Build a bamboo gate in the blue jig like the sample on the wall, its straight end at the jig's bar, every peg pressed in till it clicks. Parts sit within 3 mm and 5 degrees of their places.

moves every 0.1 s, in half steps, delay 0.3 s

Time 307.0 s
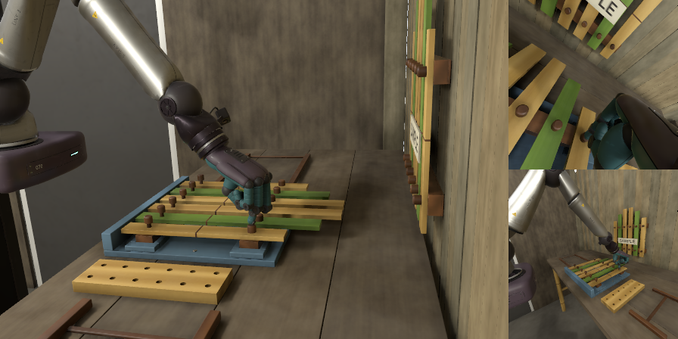C516 R490579445502600500591498460000t521543581i518543623m506544574r490540566l478539560e411461475

R483476504i498509503
R475466505i498509503
R452468511500502500500i500501500
R421480519500504500500i501496499
R396492528500506500500i501495499
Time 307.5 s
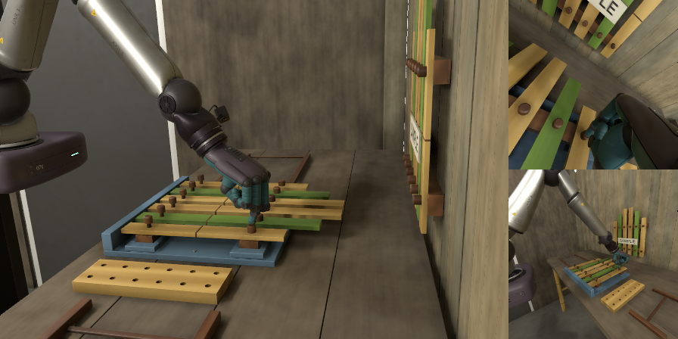C516 R489578445500600500592500460000t521544581i517550625m506544574r490540566l478539560e409459476

R375496534500506500500
R365498535500506500500
R359500536500508500500
R365500535
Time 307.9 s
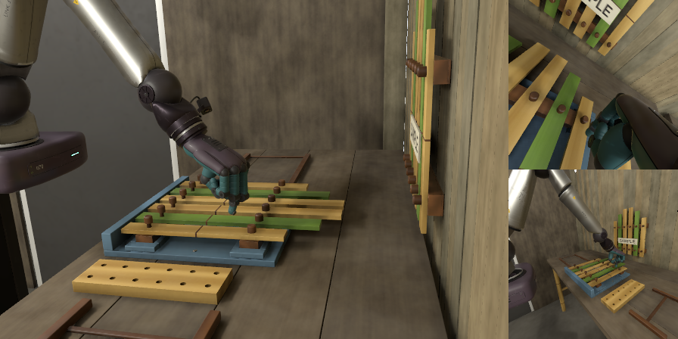C516 R478574448500600500591500458000t521544581i517549625m506544574r490540566l478539560e402453479

R373500534500506500500
R396504526500506502500
R427510520
R456518511
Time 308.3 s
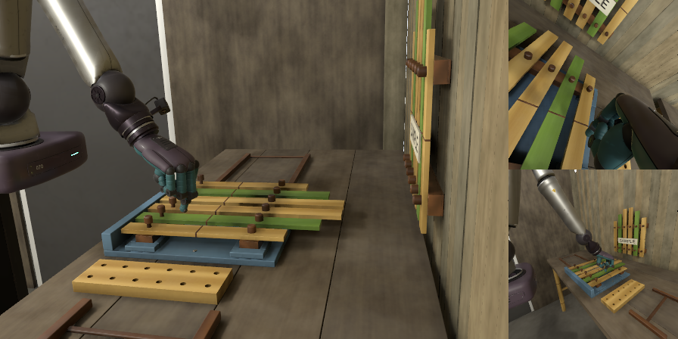C516 R456574454501600500589499454000t521544581i517548625m506544574r490540566l478539560e390446483

R479522506
R490526501
R496526500i500499500
R496532502
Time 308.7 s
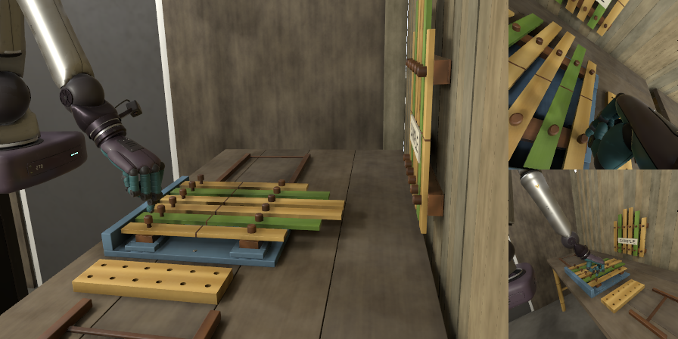C516 R442575457500600499588500452000t521544581i517548625m506544574r490540566l478539560e384443484

R496536502
R496530502i499503501
R494526503502500502500i499503501
hold
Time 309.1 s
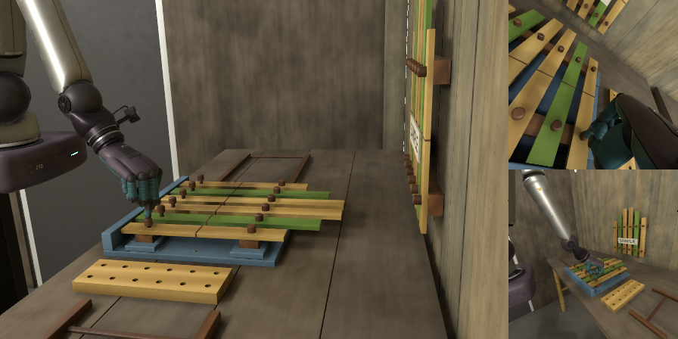C516 R441579457501600499588499452000t521544581i518546624m506544574r490540566l478539560e387445482

Ri499505502
Ri499507502
hold
R489520505
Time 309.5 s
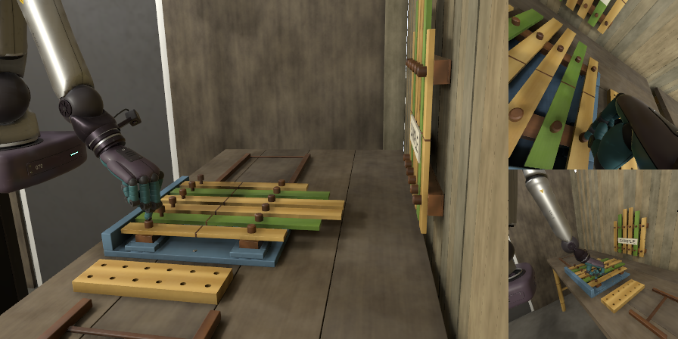C516 R442579457502600499587498452000t521544581i518542623m506544574r490540566l478539560e389446481

R492502503i498508503
R493482505
R498470516500496502500i498508503
R505466529500490500500
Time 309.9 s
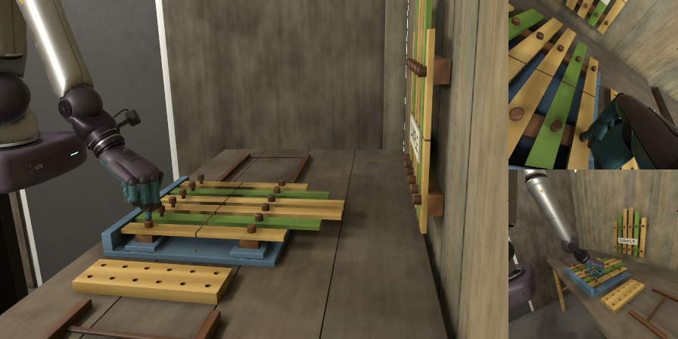C516 R441579457502600499588498452000t521543581i518543623m506544574r490540566l478539560e388446481

R512474552500482500500i500499500
R516488568500478500500i501497499
R517502564500480500500i501496499
R513510548500484500500
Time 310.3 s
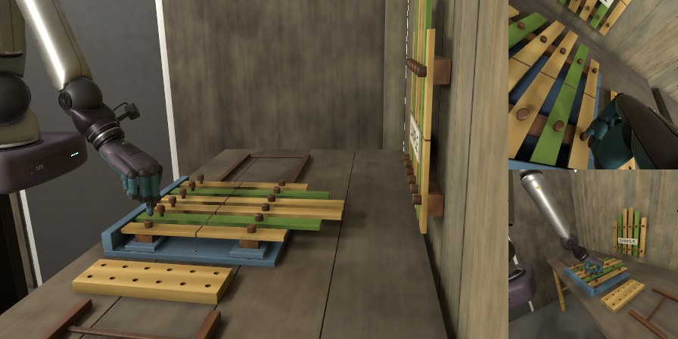C516 R441576460500600500589500454000t521544581i517552626m506544574r490540566l478539560e384443485

R507518527
R503524512
R500528504
R496528500
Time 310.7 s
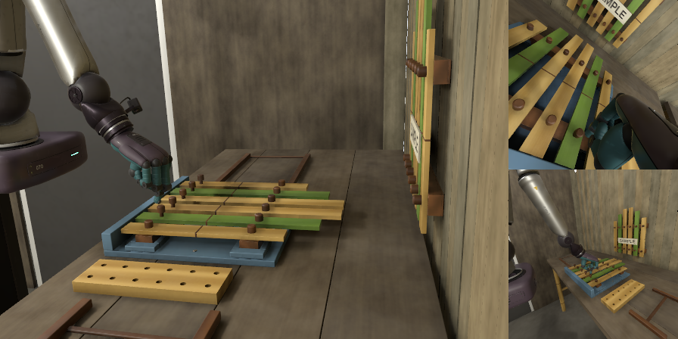C516 R444575470500600500593500464000t521544581i518547624m506544574r490540566l478539560e384443488

R494534499
R494534501i499504501
R494526501
R492526503i499505502
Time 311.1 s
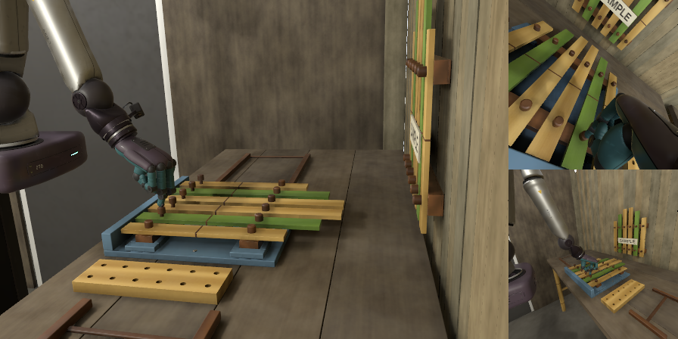C516 R445578471501600500594499466000t521544581i518545624m506544574r490540566l478539560e388444486

Ri498509503
hold
hold
R489502505i498509503
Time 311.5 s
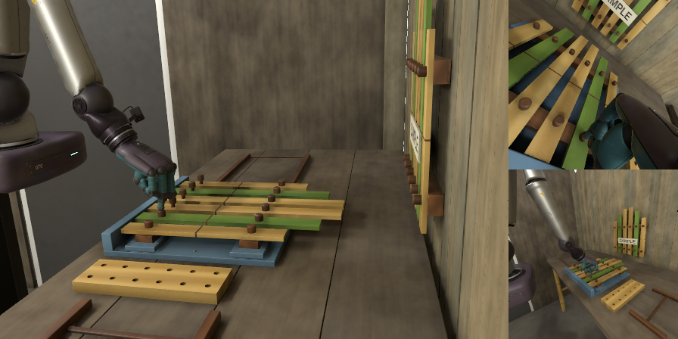C516 R445579471502600499594498465000t521543581i518543623m506544574r490540566l478539560e390445485

R489482507
R496470516500496502500i498510503
R505466527500490500500
R512474550500482500500i500499500
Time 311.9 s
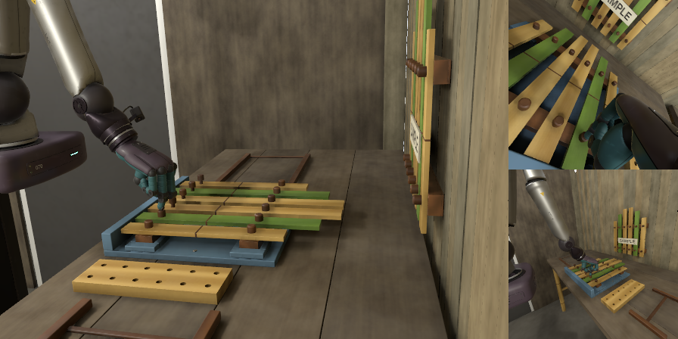C516 R445579471502600500594498465000t521543581i518543623m506544574r490540566l478539560e390445485

R516488568500478500500i501496499
R517500564500480500500
R510512550500484500500
R505520527
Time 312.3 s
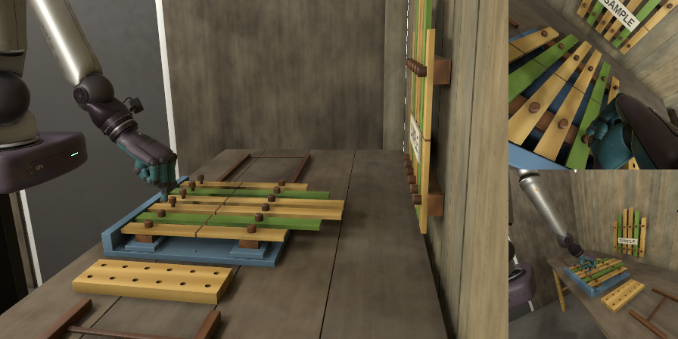C516 R445575475500600500595500470000t521544581i516552626m506544574r490540566l478539560e384443489

R501524512
R500526502
R498528500
R496534500
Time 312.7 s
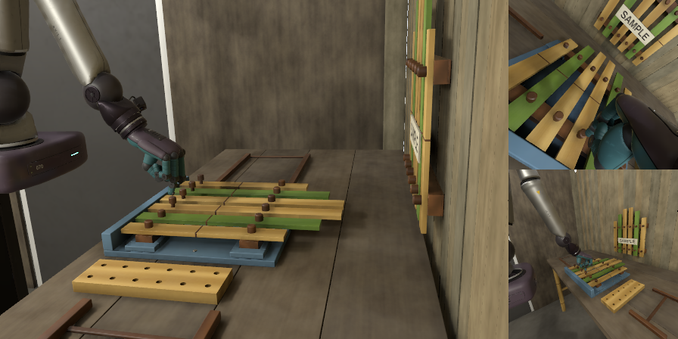C516 R448576484500600500598500479000t521544581i517548625m506544574r490540566l478539560e387443491

R494534499i499503501
R494526501i499505501
Ri499506502
Ri499506502
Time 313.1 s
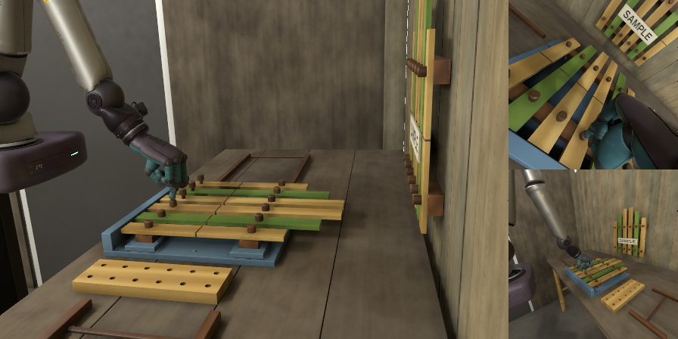C516 R449579485501600500598499480000t521544581i518545624m506544574r490540566l478539560e391445490

hold
Ri499507502
Ri498507503
R490512501i498508503
R490490501
R491476509500498504500i498512504
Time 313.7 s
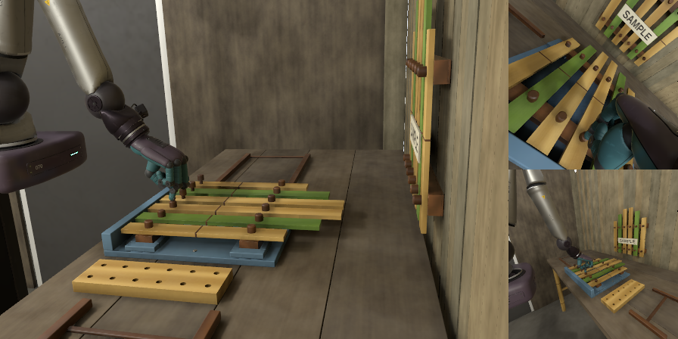C516 R449579484502600500598498480000t521543581i518542623m506544574r490540566l478539560e392445489

R500468520500494502500
R510468539500488500500i500501500
R515480562500480500500i501495499
R516494566500478500500
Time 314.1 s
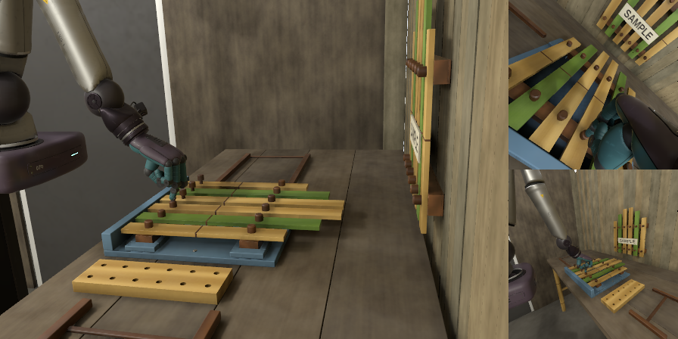C516 R448578485500600500598500480000t521544581i517550625m506544574r490540566l478539560e389444491

R514506556500480500500i500498499
R508516537i500499500
R504522519
R499526506
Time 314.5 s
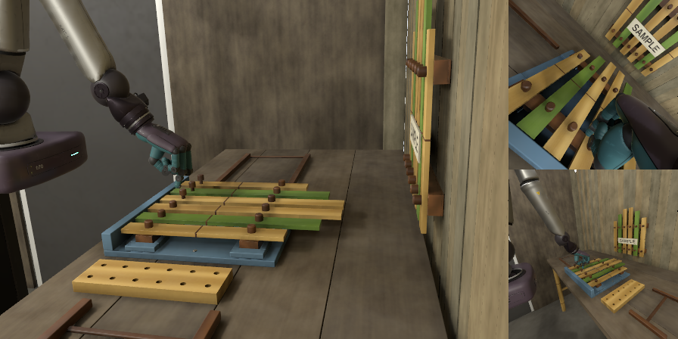C516 R450574494500600500599500490000t521544581i517549625m506544574r490540566l478539560e386442495

R498526502
R496532500i500501500
R494536499
R494530499
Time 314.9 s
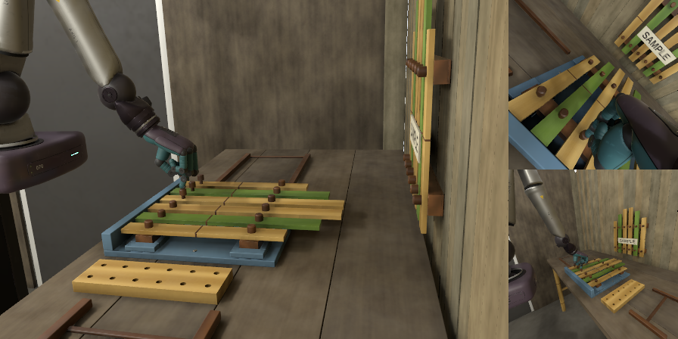C516 R452577498500600500600500495000t521544581i518546624m506544574r490540566l478539560e391444495

R490526499
Ri499506503
hold
Ri498508504
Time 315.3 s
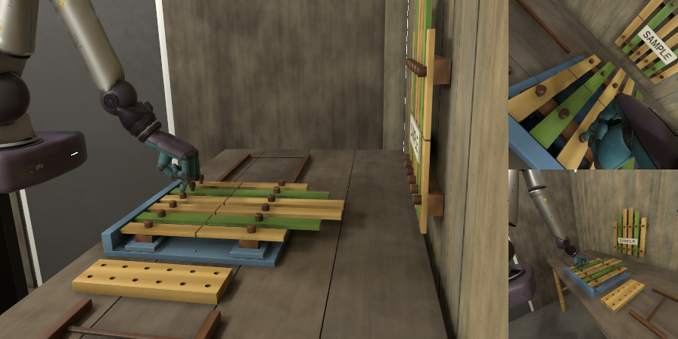C516 R453579498501600500600499495000t521544581i518542622m506544574r490540566l478539560e395446494

hold
R488520501i498510503
R488502501i498510503
R490482503500498502500i498510503
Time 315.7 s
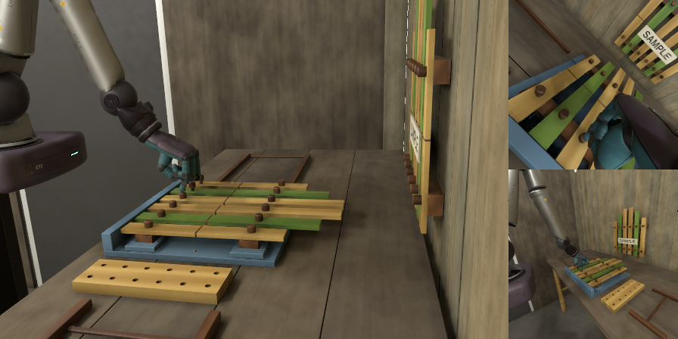C516 R453580498501600500600499495000t521543581i519540622m506544574r490540566l478539560e395446494

R497470512500494502500i498510503
R505464527500490500500i498508502
R512472550500484500500i499503501
R516486568500480500500i500499500
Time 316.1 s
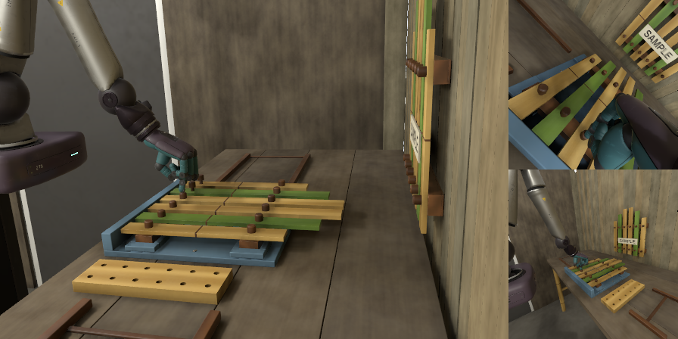C516 R452579498500600500600500495000t521543581i518546624m506544574r490540566l478539560e393445494

R515502564500482500500
R511512548500486500500
R505520527
R501524510
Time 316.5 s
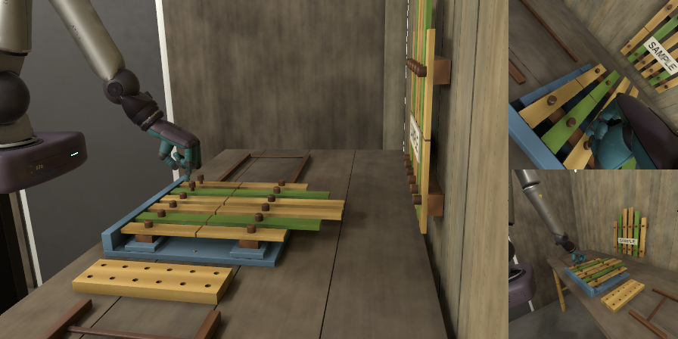C516 R453574505500600500600500503000t521544581i517549625m506544574r490540566l478539560e389443497

R498526502
R496528500
R494534499
R494534499i499504501
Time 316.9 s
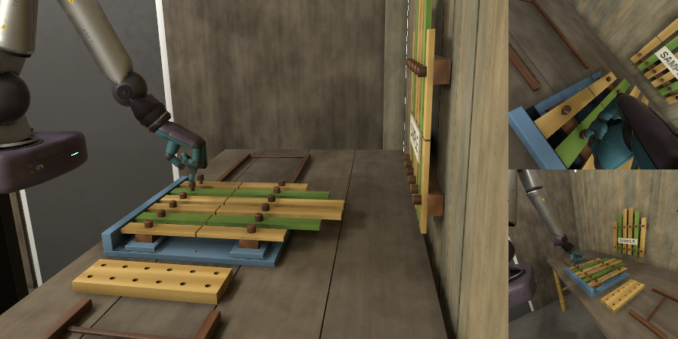C516 R455577512500600500600500509000t521544581i517548625m506544574r490540566l478539560e393445499

R494526499
R490526499i499505502
hold
Ri499507503
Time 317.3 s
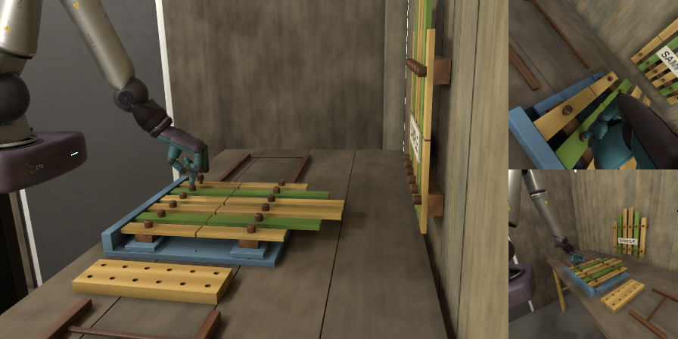C516 R456579512501600500600499509000t521544581i518543623m506544574r490540566l478539560e397446499

Ri499509503
Ri498510503
R486512500i498513504
R488490501i498513504
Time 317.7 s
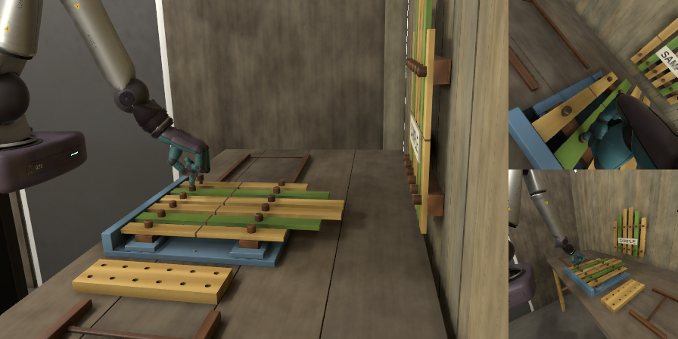C516 R457579512502600500600498509000t521544581i518541622m506544574r490540566l478539560e397446499

R493474507500498502500i498513504
R502466518500494500500
R508468537500488500500i500501500
R513480560500482500500i501495499
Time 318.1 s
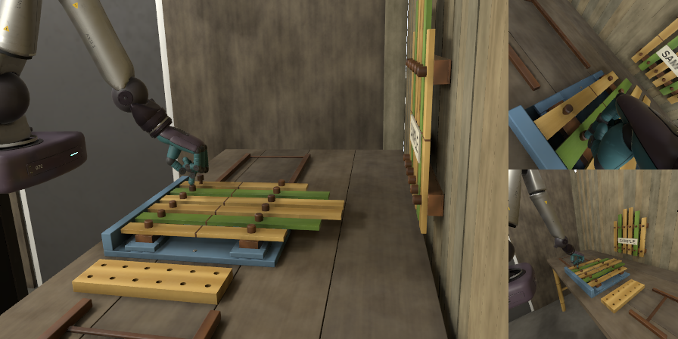C516 R455579512500600500600500509000t521543581i518546624m506544574r490540566l478539560e396446499

R514496568500482500500i501494498
R513506558500484500500
R508516537500490500500
R504522519i500499500
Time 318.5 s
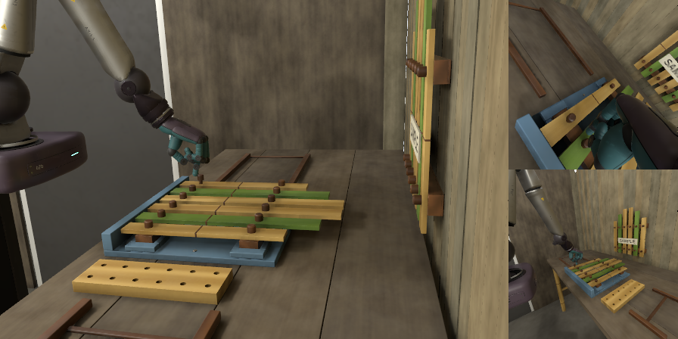C516 R456575517500600500599500515000t521544581i517550625m506544574r490540566l478539560e392444501

R499526506i500498500
R498526500i500501500
R494530497i499503501
R492536497i499504502
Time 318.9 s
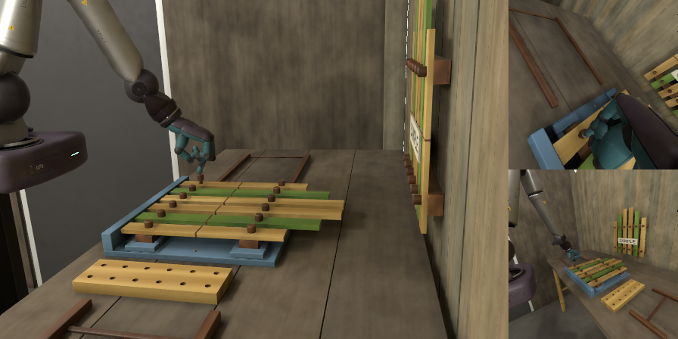C516 R459577525500600500598500522000t521544581i517547624m506544574r490540566l478539560e396446504

R490538497i499506503
hold
Ri498513505
Ri497514505
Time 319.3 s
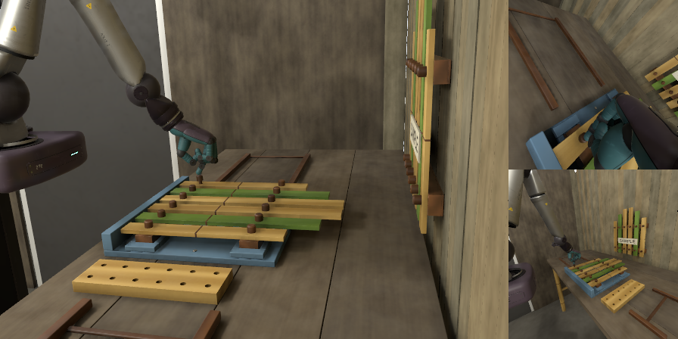C516 R460578526501600500598498522000t521544581i519539621m506544574r490540566l478539560e398447504

R485534494i497516506
Ri497517506
Ri497516505
R490522497i497518505
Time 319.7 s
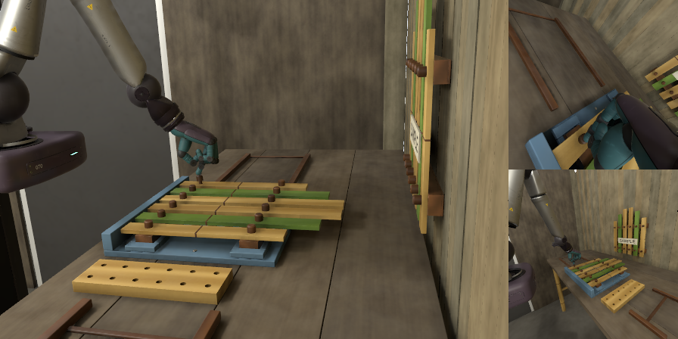C516 R460578526502600501598498522000t521543581i519538620m506544574r490540566l478539560e399447504

R490514497i497516505
R490504497i497516505
R492494497i497516505
R494484497
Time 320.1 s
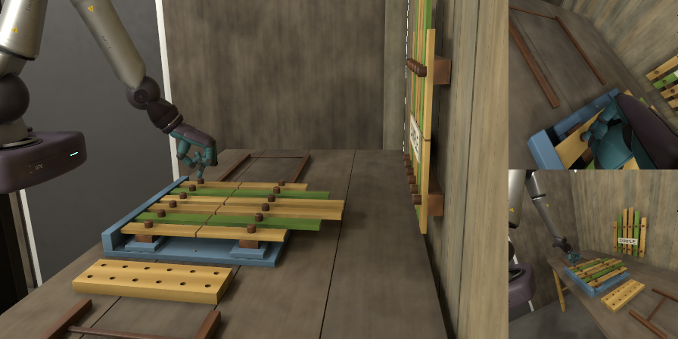C516 R460579526501600501598499522000t521543581i518542622m506544574r490540566l478539560e400448504

R498476498500500498500i497515503
R498472498500500496500i500501500
R496478496501500490500i501494498
R496486496504500482500i501493498
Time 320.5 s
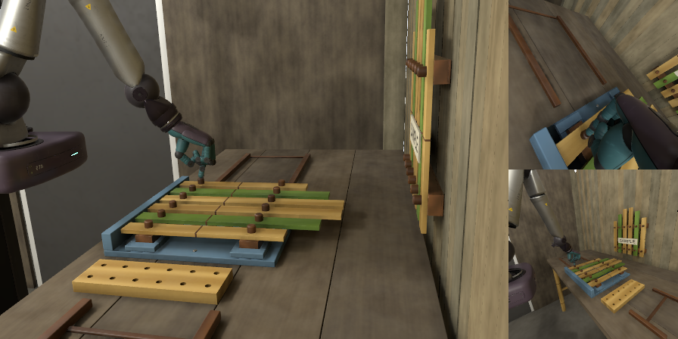C516 R458579526500600500598500522000t521544581i517551625m506544574r490540566l478539560e398447504

R496492498507500473500i501497499
R494492497508500467500e519508476
R494492499508500463500
R494494499508500465500i499502501
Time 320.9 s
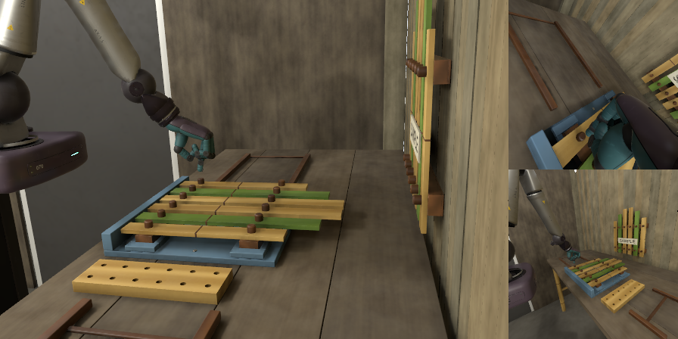C516 R459575525505600501597495522000t521544581i517547624m506543574r490540566l478539560e394445503

R496496500508500469500i499502501
R496496498507500475500
R496496498504500482500
R496496498503500488500
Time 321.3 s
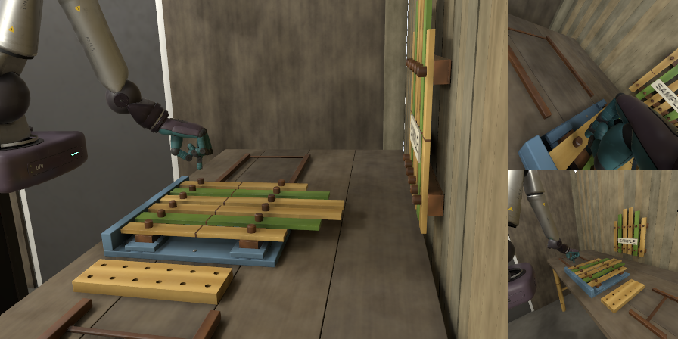C516 R459574525522597504595478522000t521544581i518546624m506544574r490540566l478539560e398447500

hold
hold
R498500500
hold
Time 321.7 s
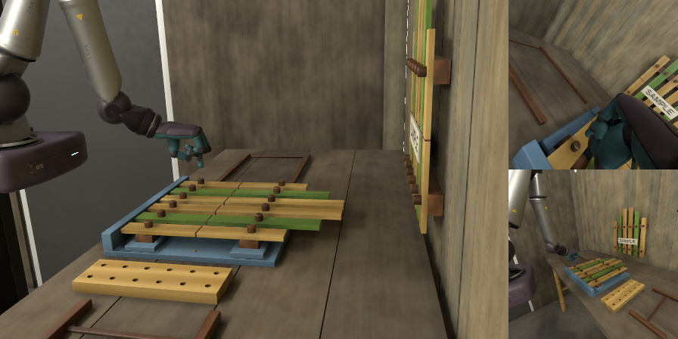C516 R459573525535593508591464521000t521544581i517547624m506543574r490540566l478539560e403449499

hold
hold
R496510498
R492520497
R492526497
